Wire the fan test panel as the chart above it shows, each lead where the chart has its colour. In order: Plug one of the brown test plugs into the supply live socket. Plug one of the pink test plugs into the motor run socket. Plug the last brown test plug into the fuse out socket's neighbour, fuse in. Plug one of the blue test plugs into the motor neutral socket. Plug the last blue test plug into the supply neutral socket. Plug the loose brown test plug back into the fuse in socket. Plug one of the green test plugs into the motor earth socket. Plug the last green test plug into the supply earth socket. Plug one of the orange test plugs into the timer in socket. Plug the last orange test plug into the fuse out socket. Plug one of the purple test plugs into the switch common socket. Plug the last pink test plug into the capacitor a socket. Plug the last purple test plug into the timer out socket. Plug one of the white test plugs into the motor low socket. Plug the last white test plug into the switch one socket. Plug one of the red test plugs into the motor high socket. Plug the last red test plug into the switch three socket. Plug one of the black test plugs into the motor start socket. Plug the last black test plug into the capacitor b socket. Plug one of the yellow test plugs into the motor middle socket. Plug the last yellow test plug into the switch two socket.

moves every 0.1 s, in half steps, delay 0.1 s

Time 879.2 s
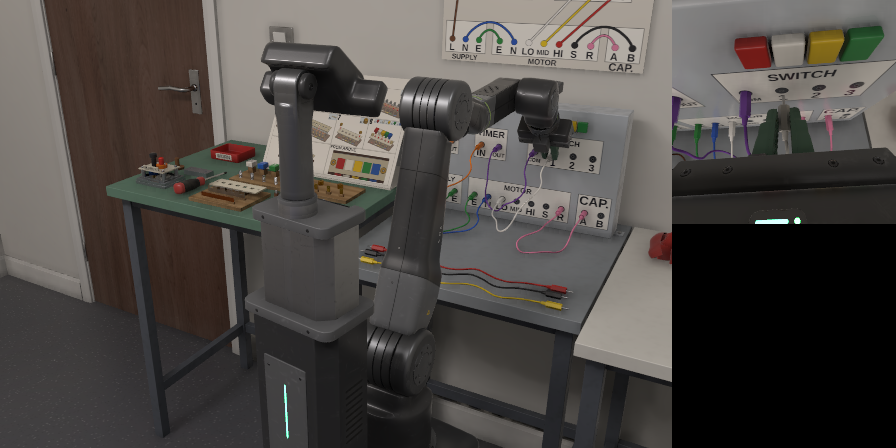C522 R623616639536572559585500448012e538563538

R505498510
R507498511
R510500514
R512500516503500499500
R512500516
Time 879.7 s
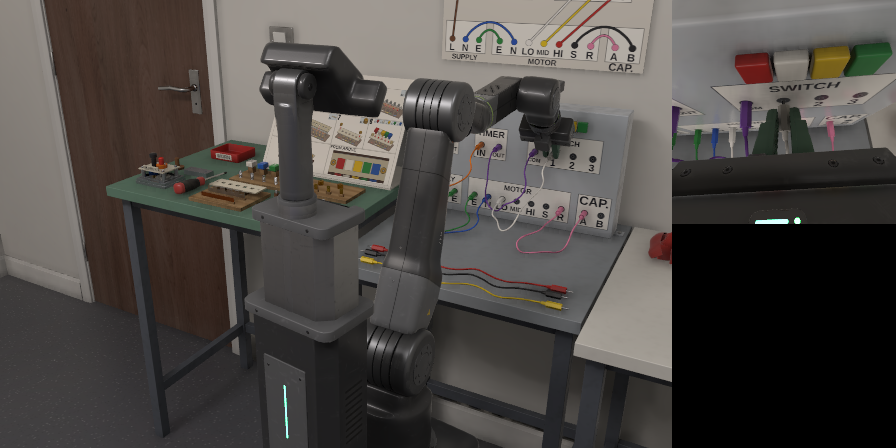C522 R625615642536572559585500448012e540564541

R513500519
hold
hold
R505498506
R501500503503500497510
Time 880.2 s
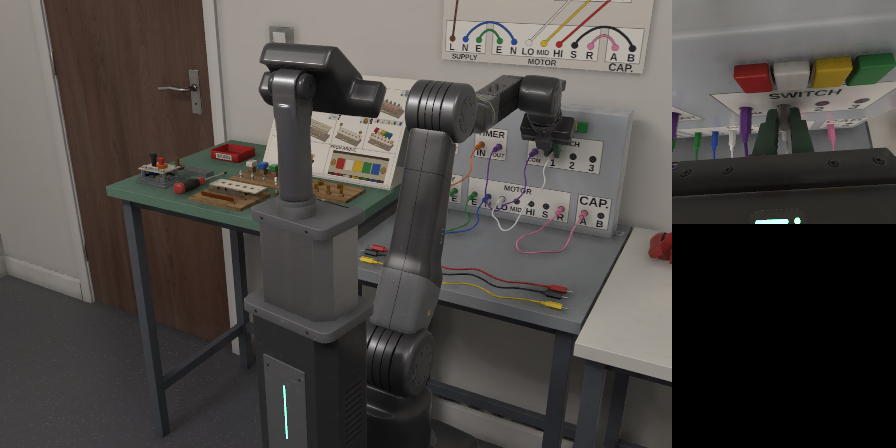C522 R626616643536573559585500448012e541564542

R502498501503500499509
R502498501503500499500
hold
hold
R497492497500496500500
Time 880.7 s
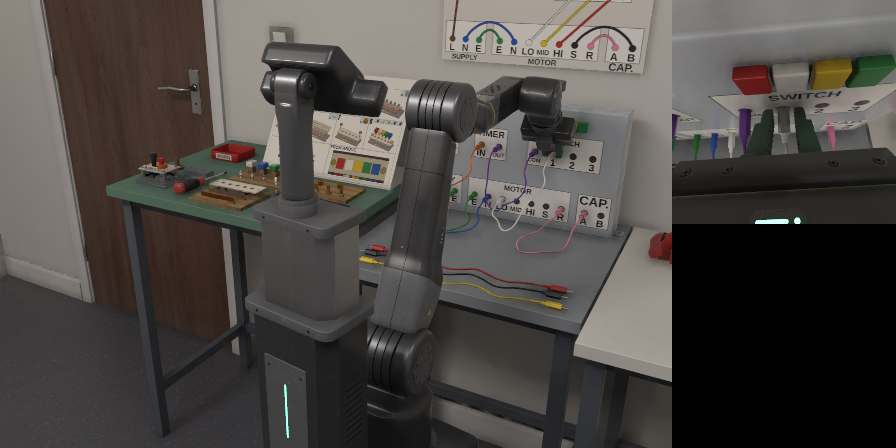C522 R626616643536572559585500448021e541564542

R494484492500492500500
R486472485501486498500
R473466479500478500500
R453478475500472500500
R434494475500468500500
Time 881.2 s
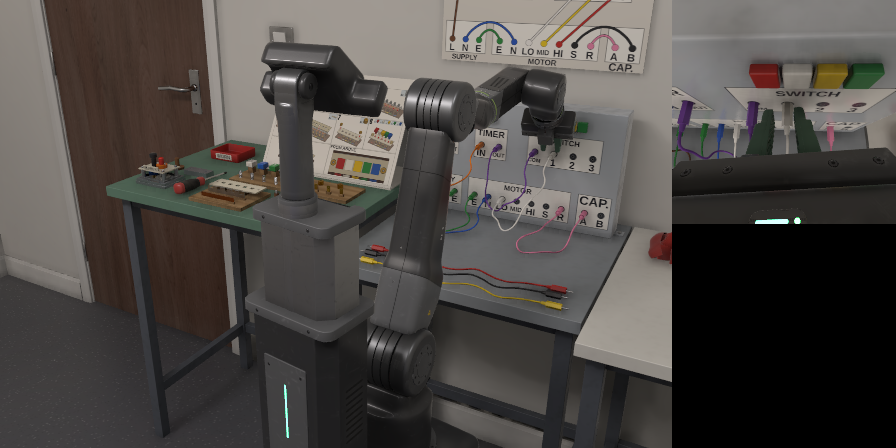C522 R622610640528572564592500460021e538562536

R416514474500466500500
R403530474500466500500
R399536475500466500500
R399538475499466502500
R401542473499466502500
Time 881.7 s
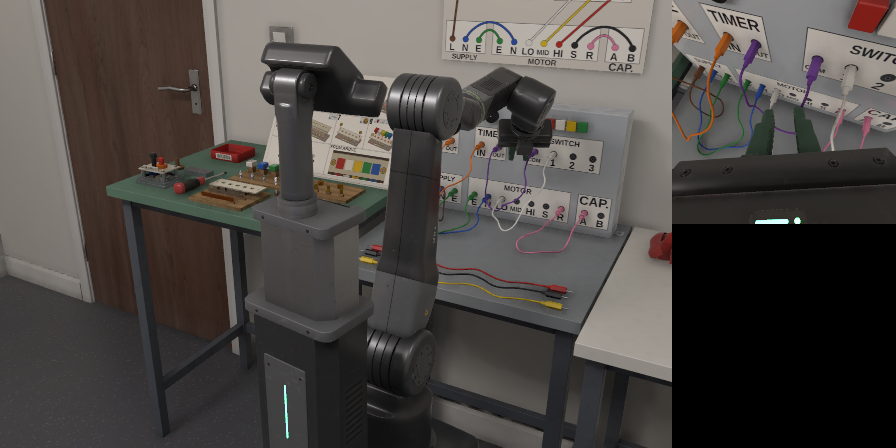C522 R597616633507571570600499491021e529558524

R401544473499466502500
R401544475499466502500
R403544476500466500500
R403546474500466500500
R401544473499464502500
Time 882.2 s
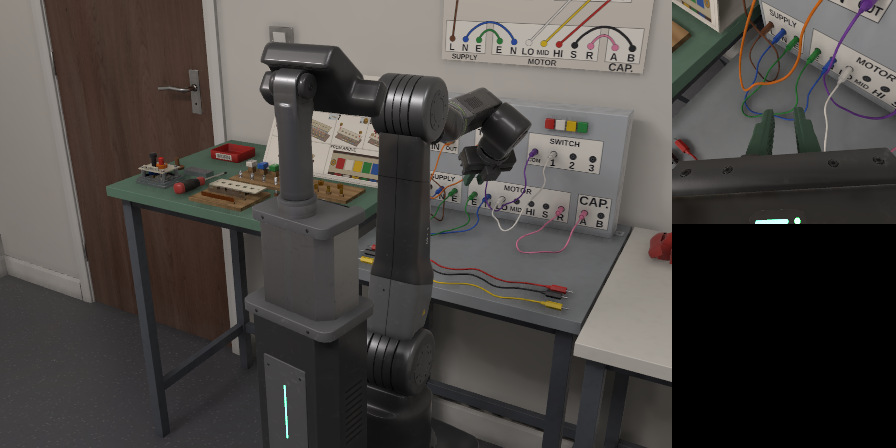C522 R570629626484571569597499523021e523557516

R403544474499464502500
R403544474500466500500
R403544474500466500500
R405546474499466502500
R407546475499466502500
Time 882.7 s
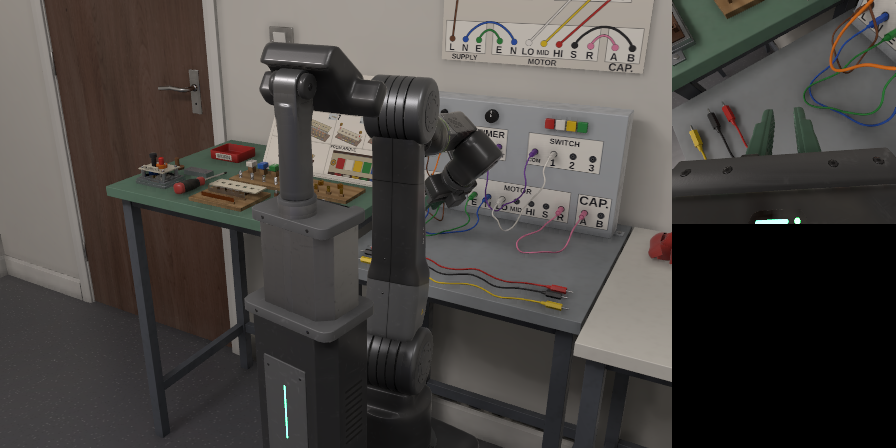C522 R543641618463571560584499554021e521557513

R413546477498466499500
R431542485498470499500
R452538493499474502500
R473528498499482502500
R489514501500490500500
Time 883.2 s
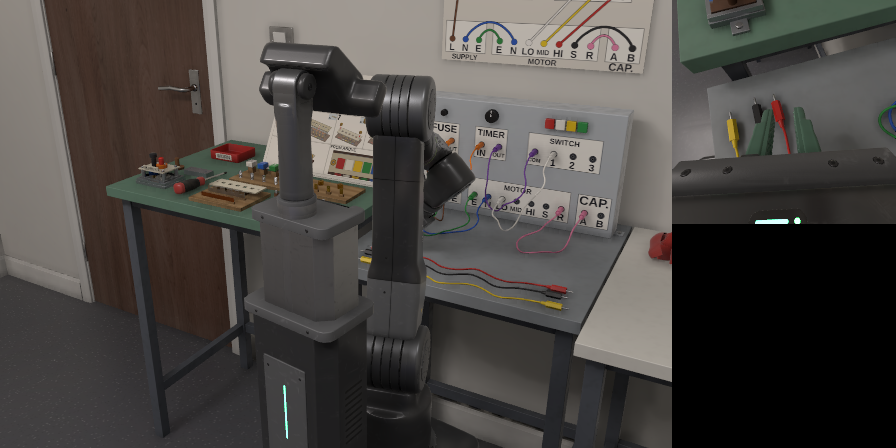C522 R524653614447571547566500575021e522557518

R497504501
R500500500
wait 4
R503500499
hold
hold
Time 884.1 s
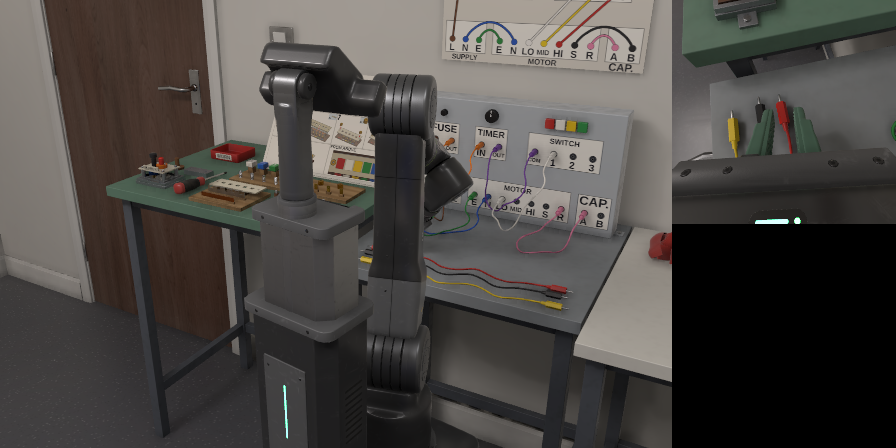C522 R524654614446571545564500577021e522557519

hold
R495506503500494500500
R490514505500486500500
R485526508500482500500
R483530507500482500500
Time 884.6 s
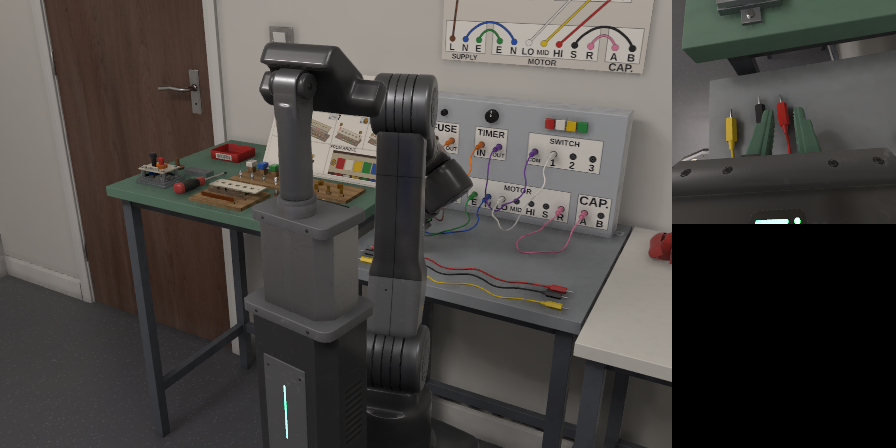C522 R522658616442571540557500582021e524558525

R490524505500488500500
R495514503
R498506499
hold
hold
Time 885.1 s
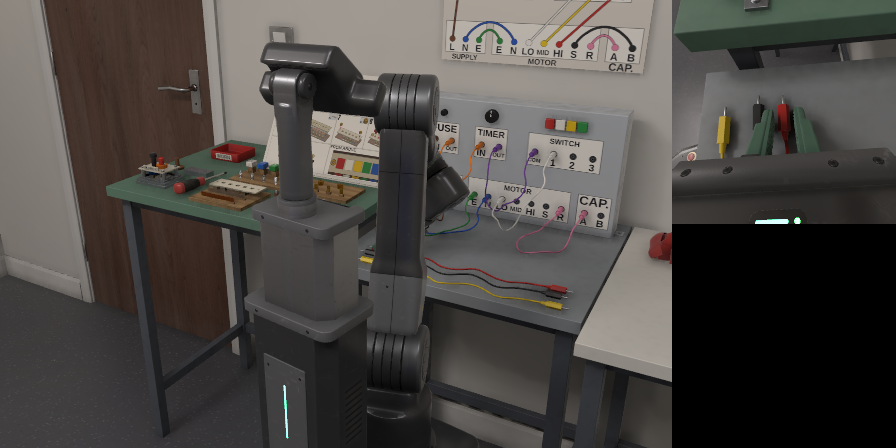C522 R520662616440571537553500585021e525559530

R500498500500500500479
hold
R501500498
hold
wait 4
R501494498500504500500
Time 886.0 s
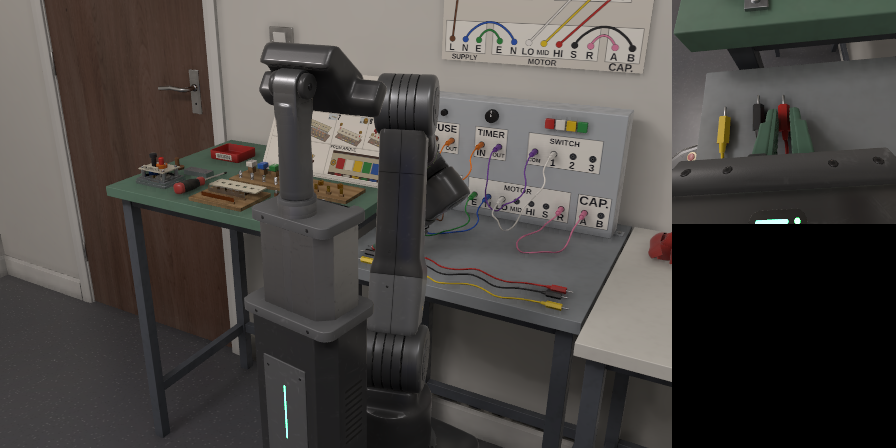C522 R520662616440571537553500585012e525559530

R501484498500508500500
R507466498500514500500
R518454497500522500500
R540448500500530500500
R561450507500534500500
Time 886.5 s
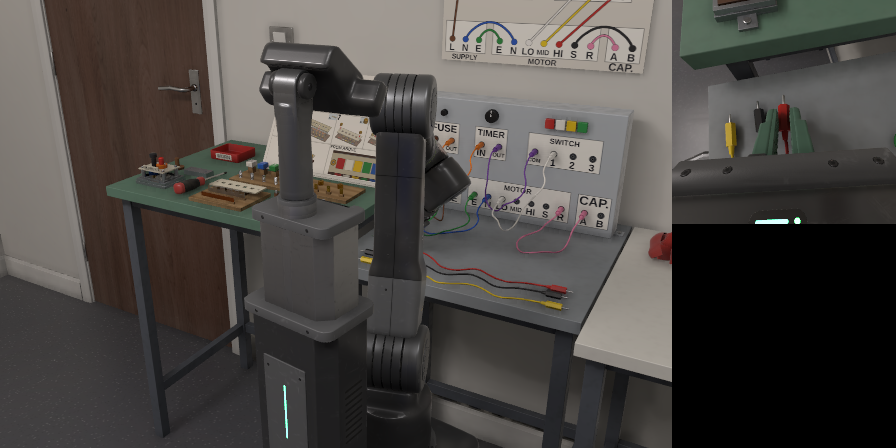C522 R525652616448571547567500574012e522557519

R576454511500536500500
R584456514500536500500
R588456515501538498500
R589458516501538498500
R588458515500538500500
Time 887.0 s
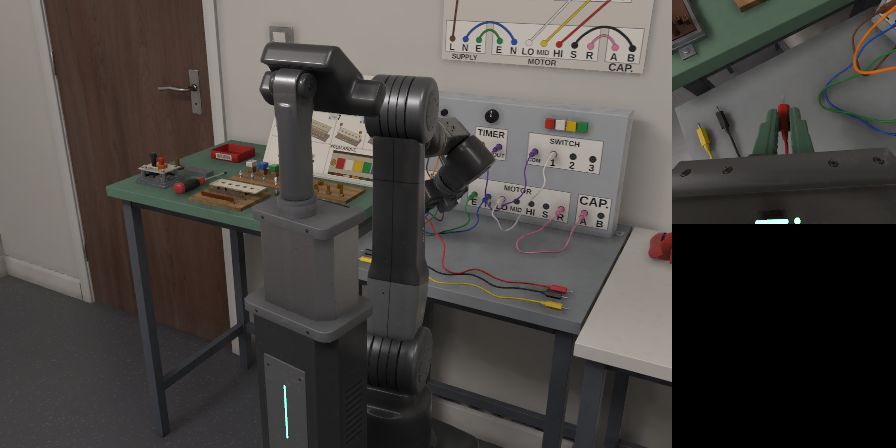C522 R548640620467571562588500547012e521557513

R588458515500538500500
R588458515501538498500
R588458515501538498500
R588458515500538500500
R588458515500538500500
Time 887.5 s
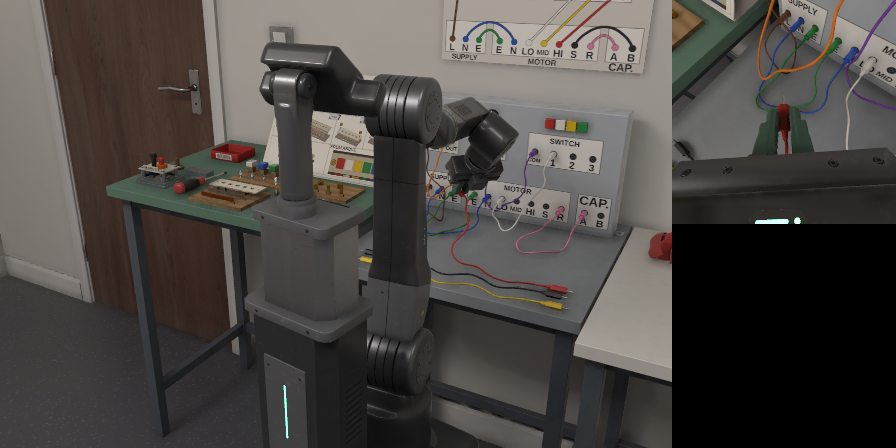C522 R572628625491571569599500512012e522557515

R588458515501538498500
R588458513501538498500
R588460513500538500500
R588460515500538500500
R587468517501538498500
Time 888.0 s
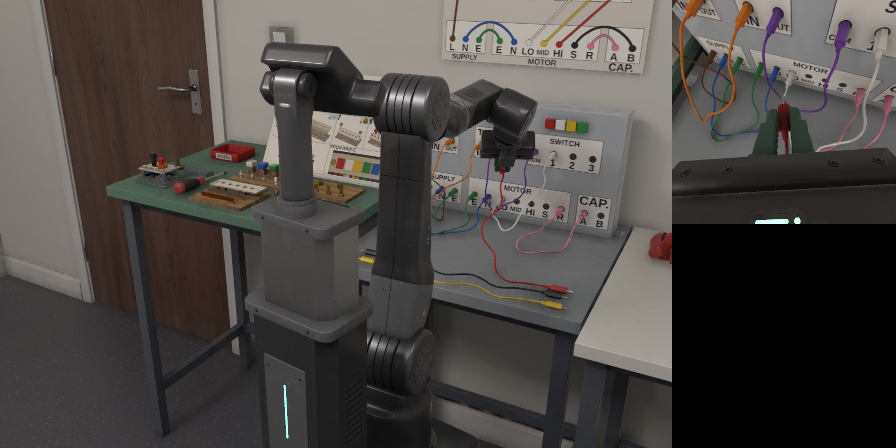C522 R597617629516572568597501476012e527557521

R586482521501536498500
R573508527500532500500
R557536533500528500500
R533568534501520498500
R513590531501510498500
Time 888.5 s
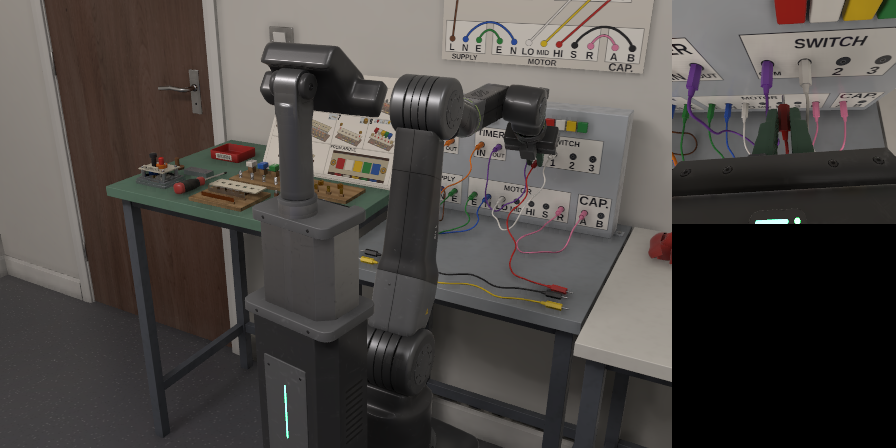C522 R615623637535572560587500450012e534561534

R496598526
R490596520
R491582514
R494564511
R496540505
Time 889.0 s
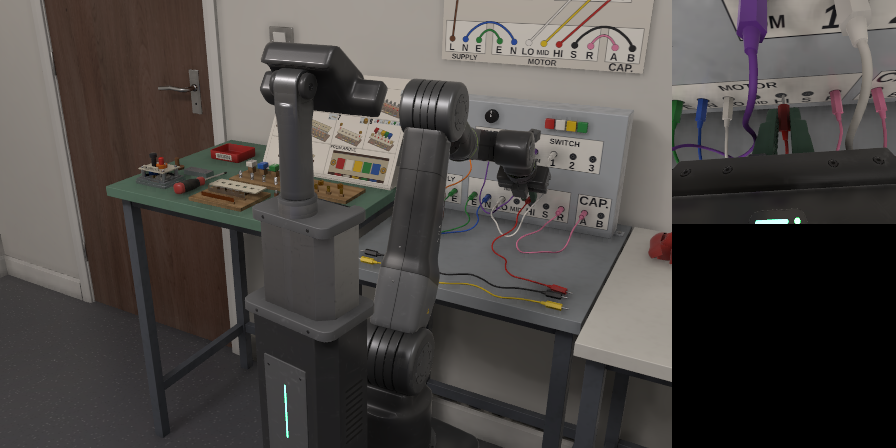C522 R614647643536572560586500449012e539565544

R498518499
R499506497
hold
hold
hold
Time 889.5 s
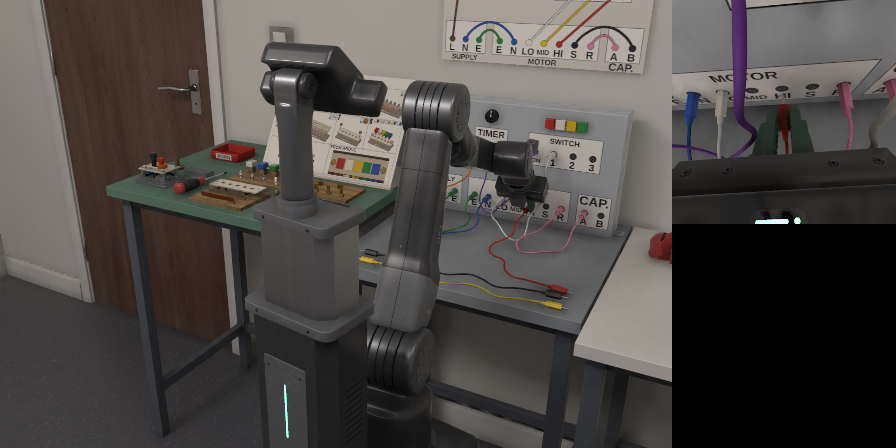C522 R614649643536572560586500449012e539565545

hold
hold
hold
R497496497
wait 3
R501500503500502500500
R503500505
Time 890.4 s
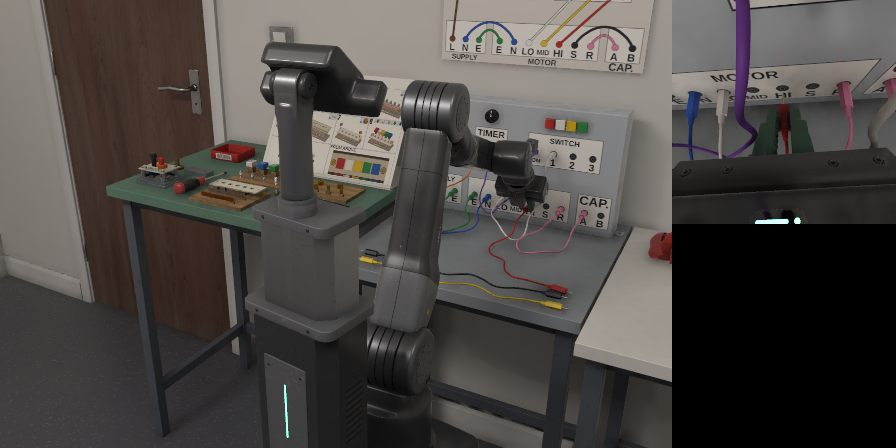C522 R614649643536572560586500449012e539565545

R504498508498502499500
R506498508
R505498510500500500500
R507498511
R508498513
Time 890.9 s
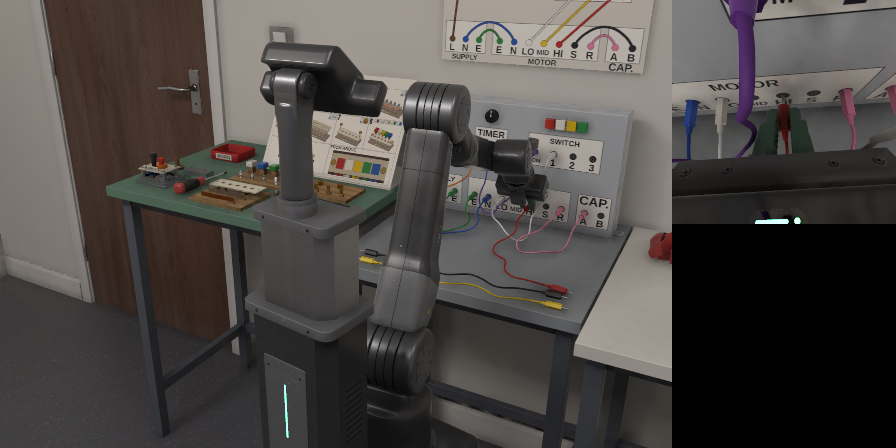C522 R615649646536572559585500448012e540567548

R512498516
R512498516
R511498518
R510498514
R507498511
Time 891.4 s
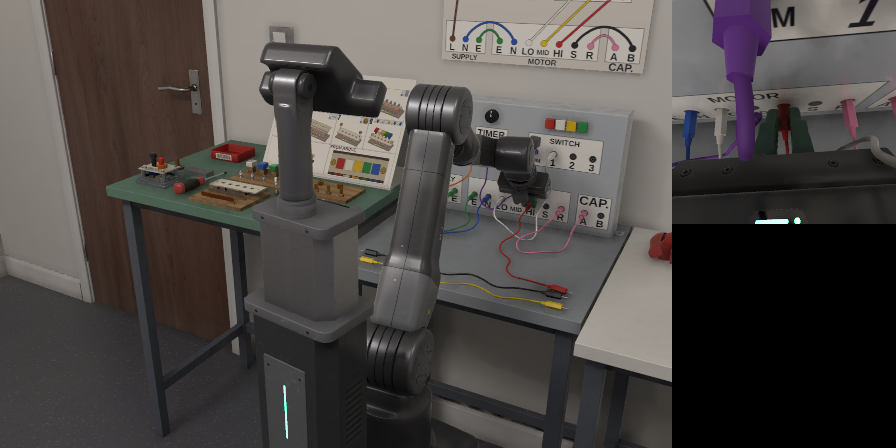C522 R617649648536573558585500448012e542568550

hold
hold
R505498506
R502498501503500497510
R500498500503500499509
hold
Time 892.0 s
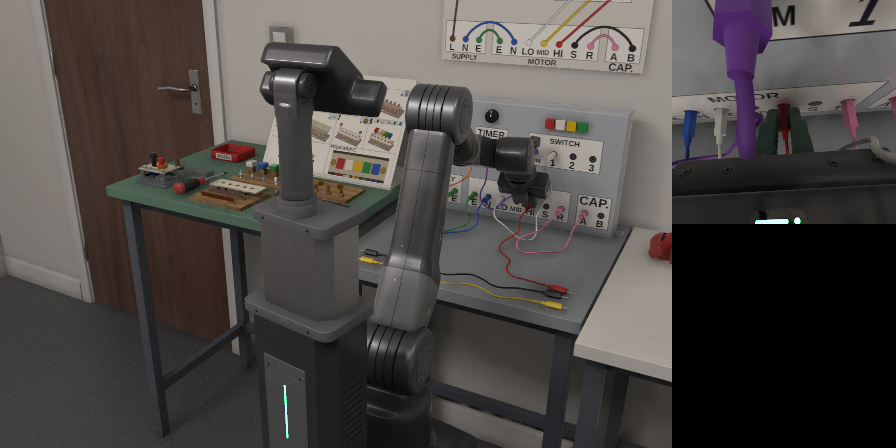C522 R617649648536573558585500448012e542567550

hold
hold
R497494495501504498500
R495486490501508498500
R488472479502514501500
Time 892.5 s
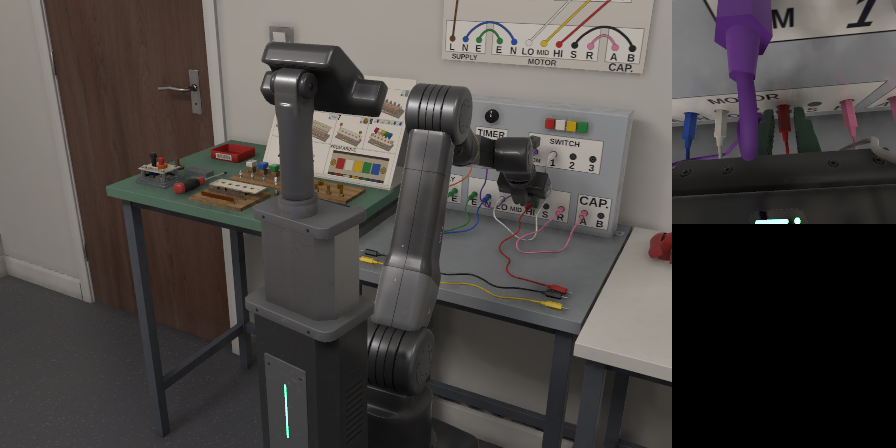C522 R616648648538572558584499445021e541567549

R481460467502524501500
R475448454500530500500
R469438444500534500500
R465432437500536500500
R463430432500536500500
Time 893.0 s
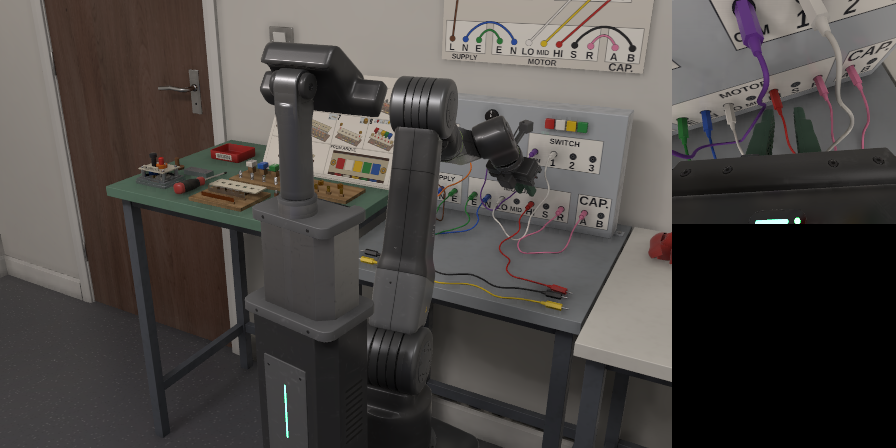C522 R609634635553572545565500424021e531561536

R465434432500536500500
R469444432500536500500
R478470430500536500500
R487496429500538500500
R497518428498538499500
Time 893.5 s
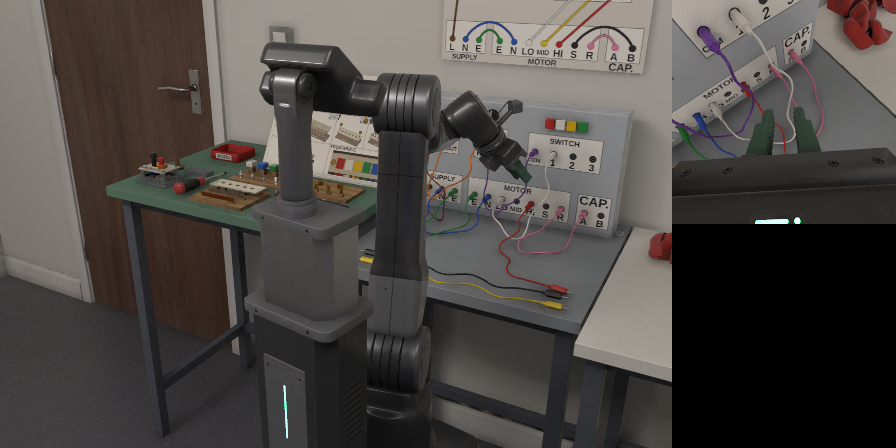C522 R602622615566571525535501406021e524557522

R502534427498536499500
R504540428500536500500
R504540426500536500500
R504540426500536500500
R504540428500536500500
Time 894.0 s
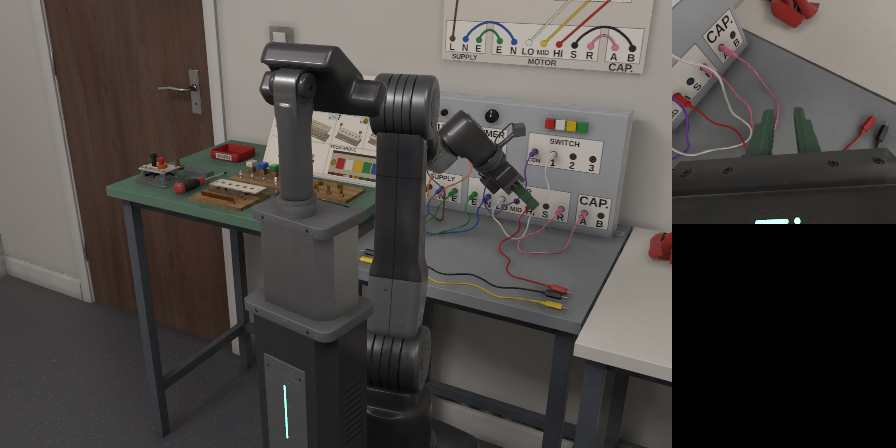C522 R603633595570571501501500400021e523557520

R502540427497536501500
R502540427497536501500
R502538427500536500500
R502538427500536500500
R503540430500536500500
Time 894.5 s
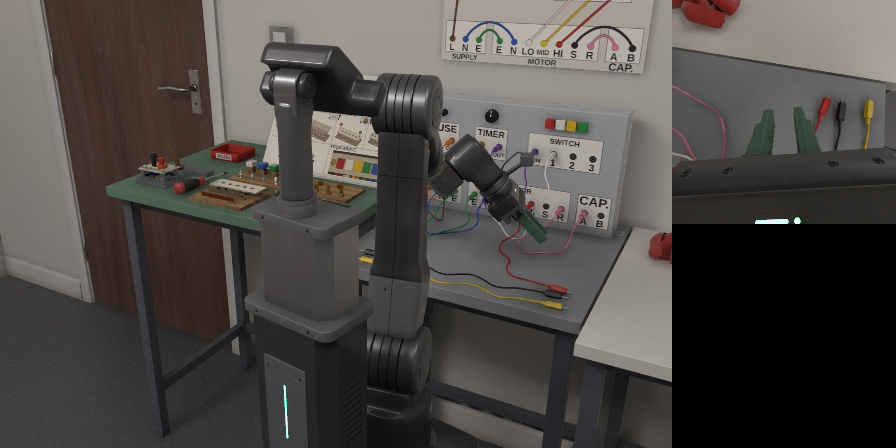C522 R604644575566571477467500406021e524557521

R505540437500536500500
R505538449498532499500
R505534464498528499500
R504524480500518500500
R502514492500510500500
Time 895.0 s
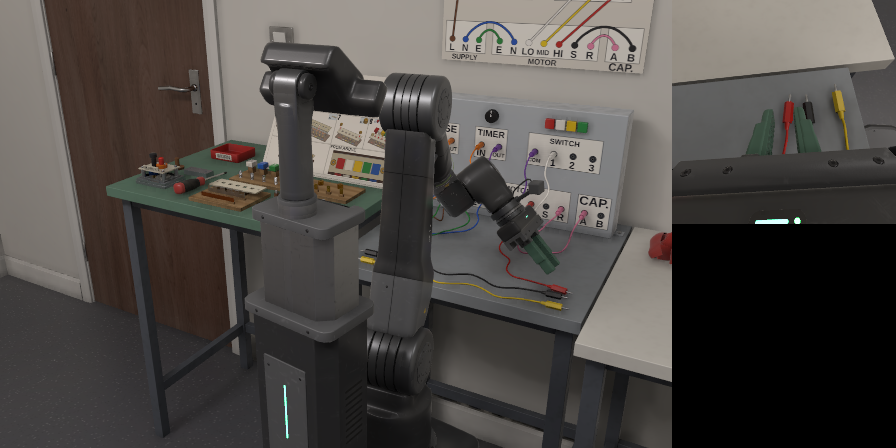C522 R606654563558571459443500418021e529559527

R501504498
hold
hold
R501500498
hold
R501502498500504500500
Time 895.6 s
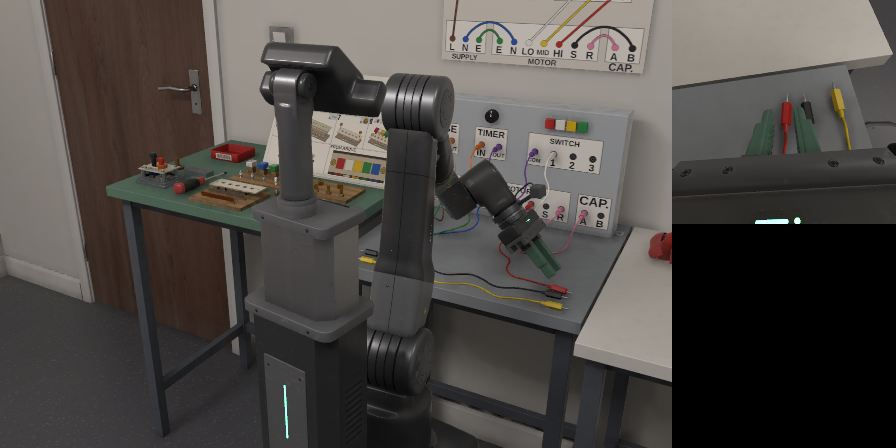C522 R606654563557571458441500419021e529559528

R504510495500508500500
R509520490500514500500
R512528487500518500500
R510528488500514500500
R505518491
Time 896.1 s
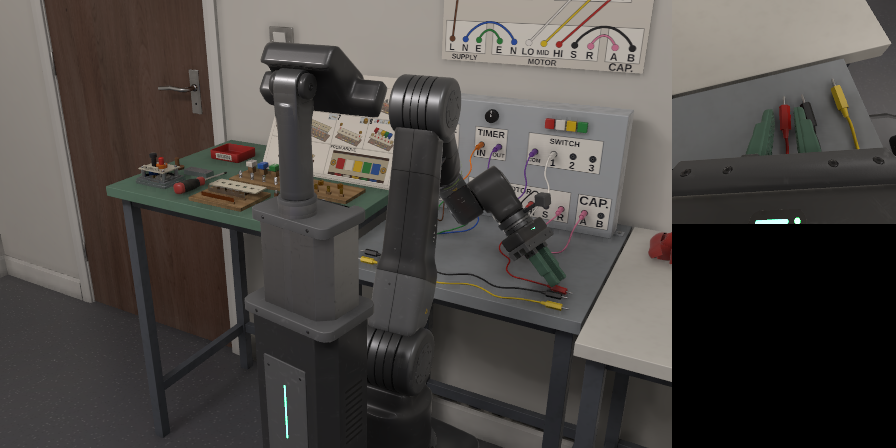C522 R609660561552571452432500427021e534561534

R501508496
R501502498
hold
R499500497500500500479
hold
hold
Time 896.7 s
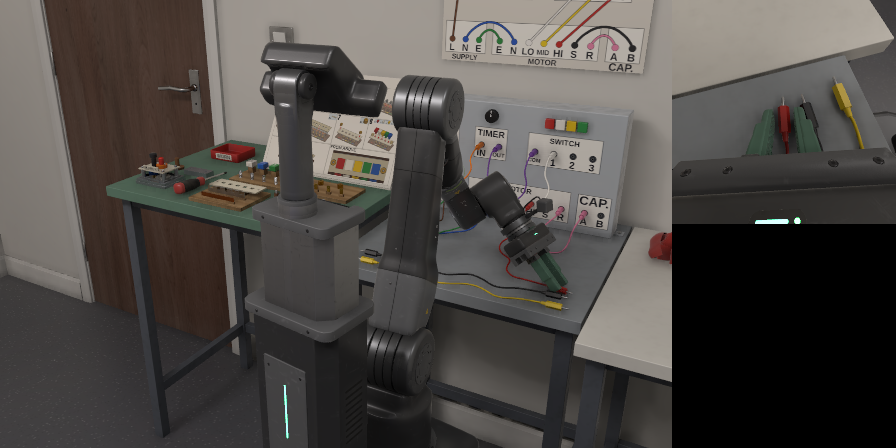C522 R609661560551571451432500427021e534561535

hold
hold
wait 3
R500492500500496500500
R499482502500492500500
R499466504500484500500
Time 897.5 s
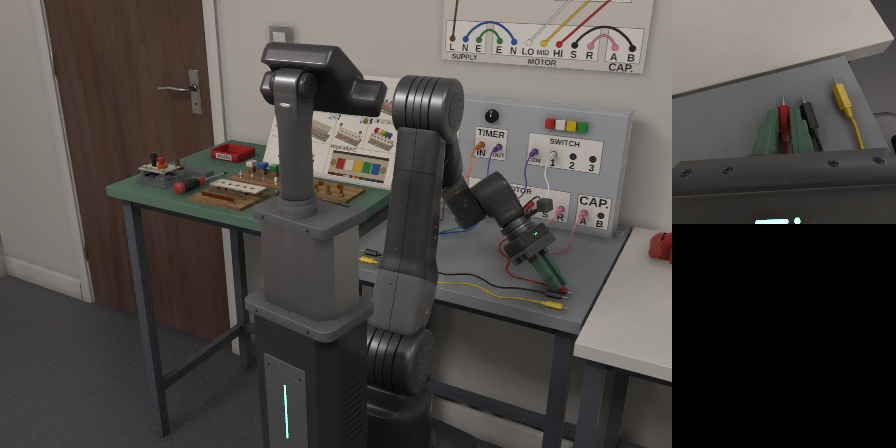C522 R609660560552571453433500426012e533560533

R501454509500474500500
R509450524500466500500
R517452539500462500500
R525456548500462500500
R528460551502462501500
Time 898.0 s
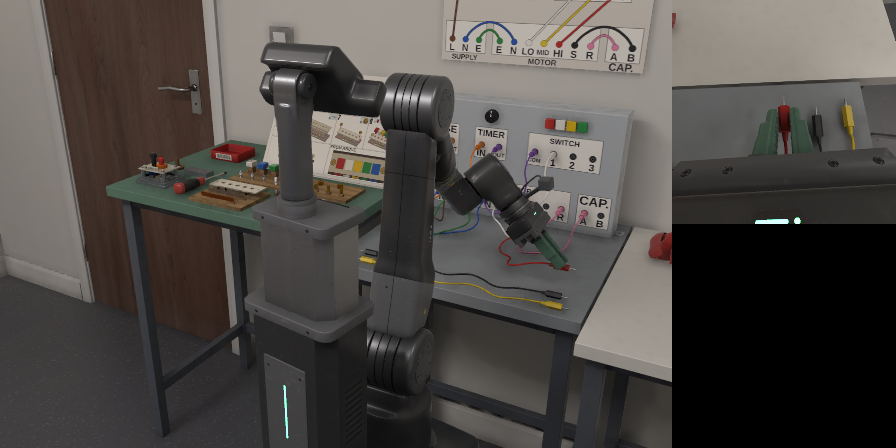C522 R612648567563571469457499410012e527558524

R529460553503462499500
R529460553501462498500
R529462553500462500500
R529462553500462500500
R527460555500462500500
